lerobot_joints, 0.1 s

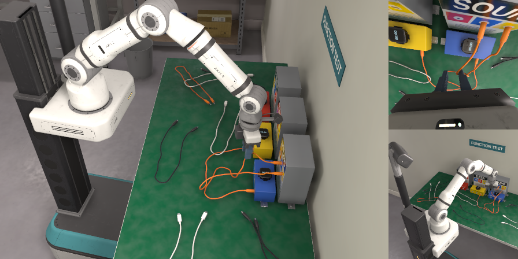R joints 10 46 85 0 49 -31, 670 -107 121, 0 0 -100, 36 -93 0, 25. Torso joints 540. Base. Camera 719 -1058 1090, -17 71 -68, 97 23 0
{"j1.pos": 9.8, "j2.pos": 46.3, "j3.pos": 84.9, "j4.pos": -0.3, "j5.pos": 48.8, "j6.pos": -31.1, "grip.pos": 23, "t1.pos": 540.3, "forward.pos": 0.0, "left.pos": 0.0, "turn_left.pos": 0.0}

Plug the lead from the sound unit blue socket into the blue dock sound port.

{"j1.pos": 5.2, "j2.pos": 45.1, "j3.pos": 88.4, "j4.pos": 0.4, "j5.pos": 46.6, "j6.pos": -34.9, "grip.pos": 23, "t1.pos": 540.3, "forward.pos": -0.1, "left.pos": 0.0, "turn_left.pos": 0.0}
